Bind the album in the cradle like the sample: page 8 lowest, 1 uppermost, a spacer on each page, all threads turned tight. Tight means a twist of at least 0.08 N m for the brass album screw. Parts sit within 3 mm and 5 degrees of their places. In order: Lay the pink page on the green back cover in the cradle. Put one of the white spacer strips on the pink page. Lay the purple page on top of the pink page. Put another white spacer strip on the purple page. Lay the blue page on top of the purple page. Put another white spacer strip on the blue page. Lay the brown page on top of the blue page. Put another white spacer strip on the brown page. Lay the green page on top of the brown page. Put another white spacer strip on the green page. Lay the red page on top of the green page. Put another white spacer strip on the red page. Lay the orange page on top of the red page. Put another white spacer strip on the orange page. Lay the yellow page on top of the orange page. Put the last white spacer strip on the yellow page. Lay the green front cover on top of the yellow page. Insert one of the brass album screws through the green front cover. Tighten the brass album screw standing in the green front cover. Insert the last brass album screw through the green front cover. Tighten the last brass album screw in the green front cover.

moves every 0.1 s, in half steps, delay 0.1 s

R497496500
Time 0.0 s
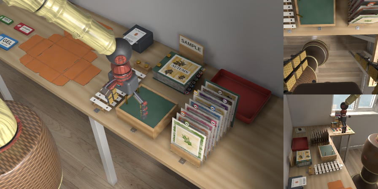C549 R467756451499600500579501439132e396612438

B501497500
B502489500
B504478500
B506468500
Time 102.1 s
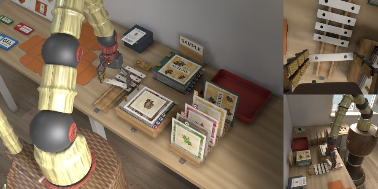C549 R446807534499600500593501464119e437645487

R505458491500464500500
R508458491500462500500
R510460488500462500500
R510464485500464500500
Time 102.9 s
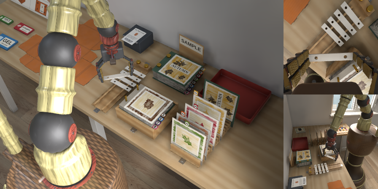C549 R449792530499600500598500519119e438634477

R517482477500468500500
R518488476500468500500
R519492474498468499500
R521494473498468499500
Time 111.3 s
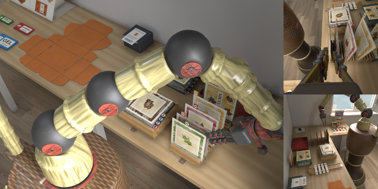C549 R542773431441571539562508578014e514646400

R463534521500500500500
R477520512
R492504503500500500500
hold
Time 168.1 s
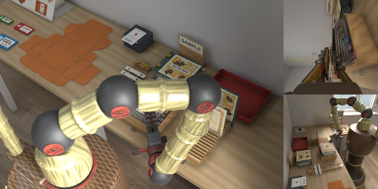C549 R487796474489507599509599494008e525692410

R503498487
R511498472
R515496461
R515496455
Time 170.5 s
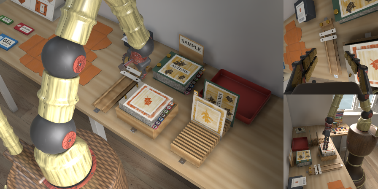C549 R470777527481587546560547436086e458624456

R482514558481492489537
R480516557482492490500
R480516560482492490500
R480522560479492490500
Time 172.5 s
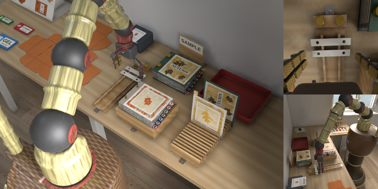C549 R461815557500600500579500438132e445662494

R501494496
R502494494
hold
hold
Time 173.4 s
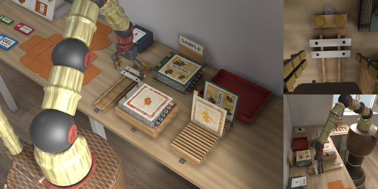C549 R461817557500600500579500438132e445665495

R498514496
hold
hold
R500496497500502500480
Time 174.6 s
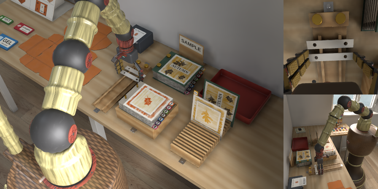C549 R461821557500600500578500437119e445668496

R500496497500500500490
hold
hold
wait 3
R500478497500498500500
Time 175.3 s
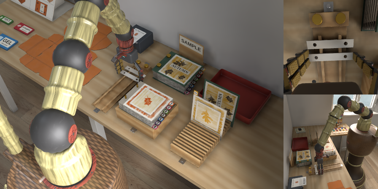C549 R461821557500600499578500437119e445668496

R501460496500494500500
R501448493502484501500
R500448484500472500500
R502448483500466500500
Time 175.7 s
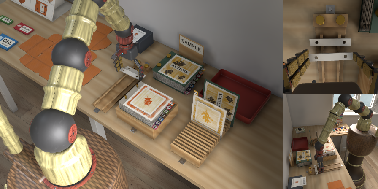C549 R461815556500600500582500442119e445662494

R502448483500462500500
R502448483500462500500
R500448482500462500500
R501452480500464500500
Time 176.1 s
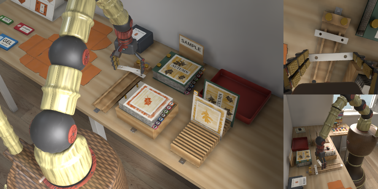C549 R461804553500600501595500467119e445653489

R501456477497464500500
R501460474497462500500
R502464470500462500500
R502470464500462500500
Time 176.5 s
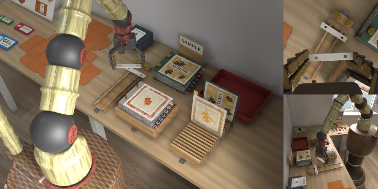C549 R461795548500600500600500496119e444645484

R501474462500462500500
R503478460500464500500
R504482456500464500500
R502490452498462499500
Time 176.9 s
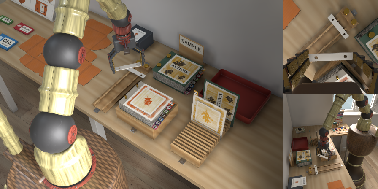C549 R461790541500600501597500524119e444638479

R502494449498462499500
R502496449500462500500
R502496446499462502500
R503496444499464502500
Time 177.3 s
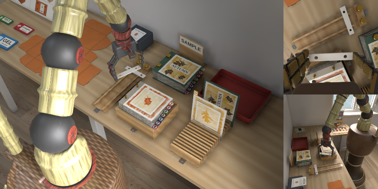C549 R462789530500600500586500552119e445633474

R504498446500464500500
R503500450500466500500
R500506450498470499500
R501514459498482499500
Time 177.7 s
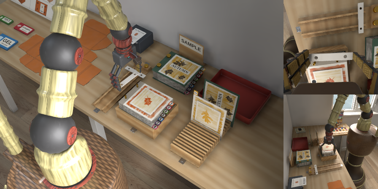C549 R462789519499600500568500573119e446629470

R502520470500494500500
R502514483
R501502493
R498496496500498500500
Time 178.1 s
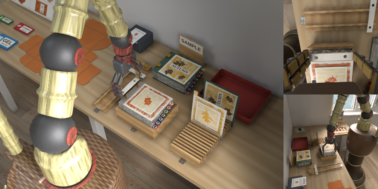C549 R463793513500600500562500578119e447630470

hold
R500496497500500500500
R503496497
R512500489500502500500
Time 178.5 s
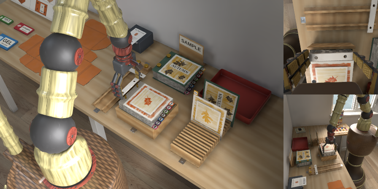C549 R462793513500600500561500579119e447630470

R517504483
R515506486
R505506494
R500508497
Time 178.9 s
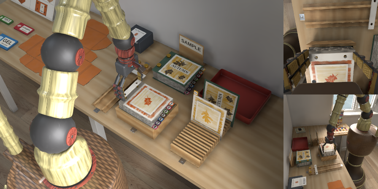C549 R465794511499600500562501578119e449631469

R498510499
hold
hold
hold
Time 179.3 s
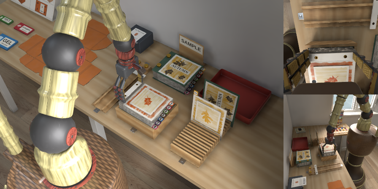C549 R465797511500600500562501578119e450632471

R500504497
R500510497500500500510
R500506497500500500509
hold
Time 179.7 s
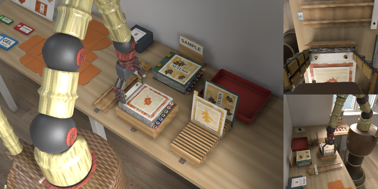C549 R465798511500600500562501578119e450633472

hold
hold
hold
R501498498
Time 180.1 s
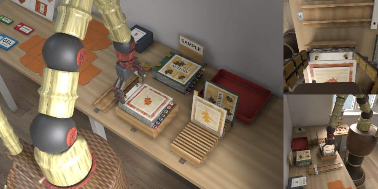C549 R465798511500600500562500578128e450633472

hold
hold
hold
R504454495
R512414492500500500460
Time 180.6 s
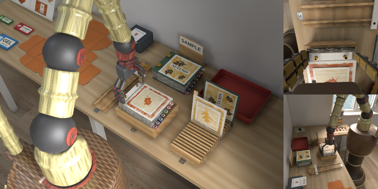C549 R465798511500600500562501578128e450634472

R534402485500500500460
R555416473499500502460
R569424469497500503500
R571430469
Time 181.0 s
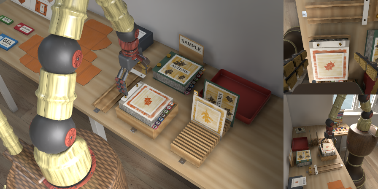C549 R471781508499600500562501578128e450622459

R574438469497502500460
R577446466497502500460
R581456461497500500460
R585464459497500500460
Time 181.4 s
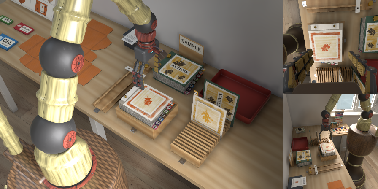C549 R487768501497600499563503578098e455616448

R592474458497500500460
R596482456497500500460
R596488456496500499460
R596492456496500499460
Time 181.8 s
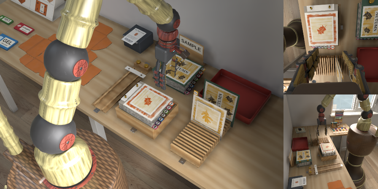C549 R507762493496600497562505578066e463616442

R597494454497500500460
R597494454497500500466
R593500456497500500500
R586510461
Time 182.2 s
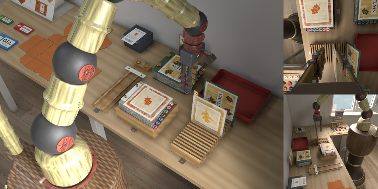C549 R528761483495600495562507578030e473620439

R570524468497500500500
R551532475
R526522485
hold
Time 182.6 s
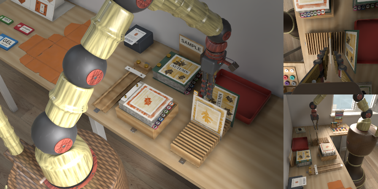C549 R544766476493600494562509578014e484627438

hold
hold
hold
hold
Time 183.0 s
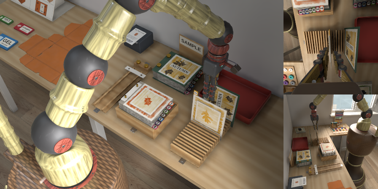C549 R545767476494600494562509578014e485627438

R499498502
R496498502
R496498502
hold
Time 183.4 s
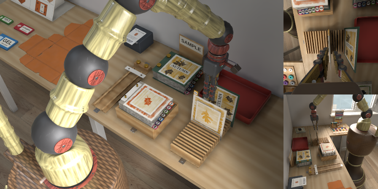C549 R545767476494600493562509578014e485627438

hold
R498518493498498499500
R498538487
R496550489
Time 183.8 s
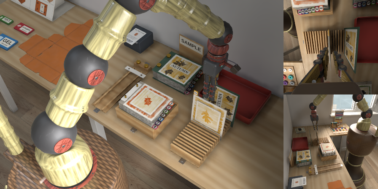C549 R545769476494600493562509578014e485628438

R497544495
R495526496
R497506497
hold
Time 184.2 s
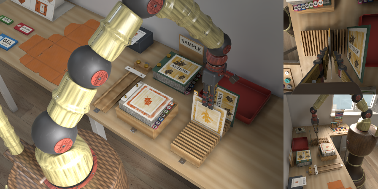C549 R545779475494600493562510578014e489633440

R496496499500500500486
hold
hold
R498496499
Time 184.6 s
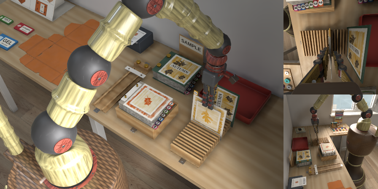C549 R544779474494600493562509578014e489633440

hold
hold
hold
hold
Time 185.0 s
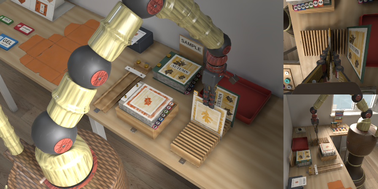C549 R544779474494600493562509578002e489633440

hold
hold
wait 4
R497494500
hold
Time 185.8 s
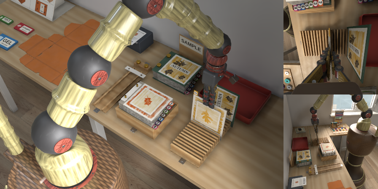C549 R544779474494600493562509578001e489633440

hold
R497496497
hold
R498492499
R499476502
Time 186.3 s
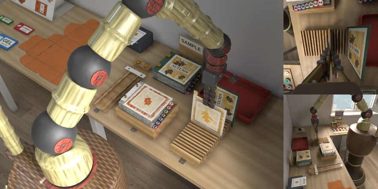C549 R544778474494600493562509578001e489632440

R499456504502500501500
R495434509506500508500
R490418512511502515500
R490406515514502517500
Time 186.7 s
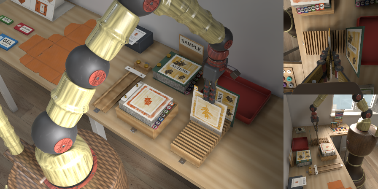C549 R544770475492600495562509578001e486629438

R488404516516504521500
R487418515513506522500
R484442513509508521500
R477462509503512524500
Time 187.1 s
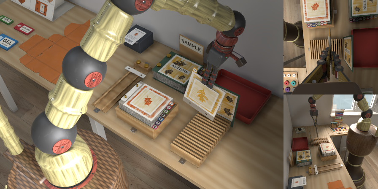C549 R542751479478597505563510577001e484623432

R471478506498518527500
R468492504495522530500
R468498504494522529500
R469500502493520526500
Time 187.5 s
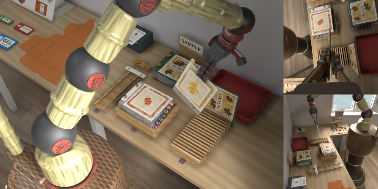C549 R537746481461592509569523569001e487626432

R470500501495518525500
R470504501495518525500
R472506502493518523500
R472508502493518523500
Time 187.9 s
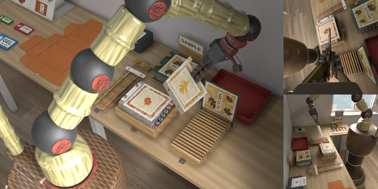C549 R531747481445583512572539558001e492631433

R470512501493518523500
R470514501495520525500
R469516502493520526500
R469520502493520526500
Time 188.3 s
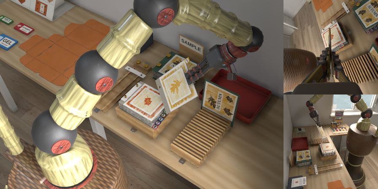C549 R526750482433573516571555545001e497636433

R469524502493522526500
R466526503492522528500
R466528503492522528500
R465532504494522529500
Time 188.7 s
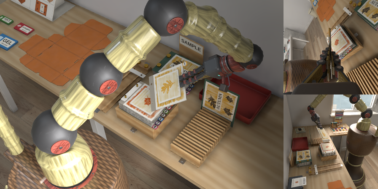C549 R519756483423559524564570531001e503643434

R465536504492524530500
R466538503492524530500
R466538503494524529500
R468536504492522528500
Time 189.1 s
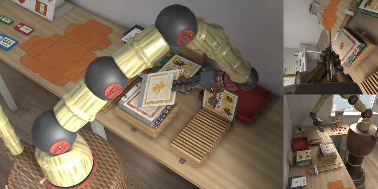C549 R513764484417543535550585516001e510653433

R470534504492520525500
R469536502493520526500
R469536502493522526500
R469534502493522526500
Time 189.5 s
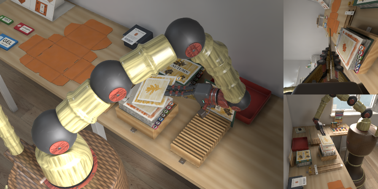C549 R507773485416528547533594505001e515664433

R472534502492520525500
R472536502493518523500
R475536502496516520500
R486534501497510513500
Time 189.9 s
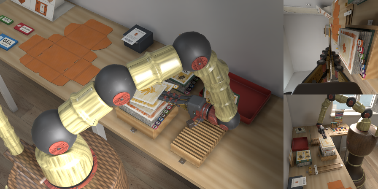C549 R501781486420514558515599496001e520674432

R493530499
R496516499
hold
R497496500
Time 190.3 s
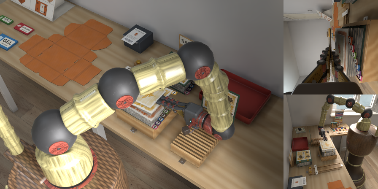C549 R499788486422510561508599494001e522682432

R497496500500502500500
hold
hold
R496502499
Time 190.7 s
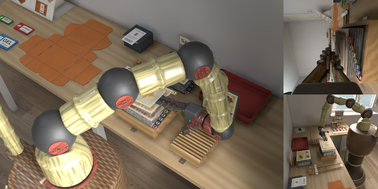C549 R499788486422511562508599494001e522682432

R491506498
R493508499
R496508499
R497510500
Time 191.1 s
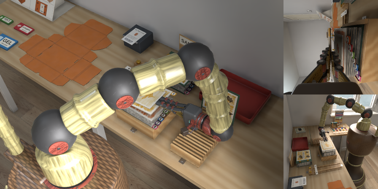C549 R499789486422511562508599494001e522683432

R497510500
R497506500
Re509504502
hold
